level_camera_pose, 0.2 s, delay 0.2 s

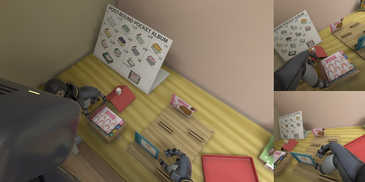R 121 812 297, -57 64 51, 67 0 74, 20, tips 15 30 124, 24 64 126, 7 65 125, -10 40 66, -22 39 60. L -153 802 503, 16 98 -14, -67 0 -74, 56, tips 15 0 125, 15 -96 125, 7 -45 63, -10 -43 56, -22 -42 51. Base. Camera 896, 2 80 60, 100 -2 0
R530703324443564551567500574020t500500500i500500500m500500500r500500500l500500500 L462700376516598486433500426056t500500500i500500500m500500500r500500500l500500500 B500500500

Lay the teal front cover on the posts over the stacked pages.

R529704325443564551567500574020t500501500i500500499r500501499 L462701376515598487433500426040t501485500i500516502
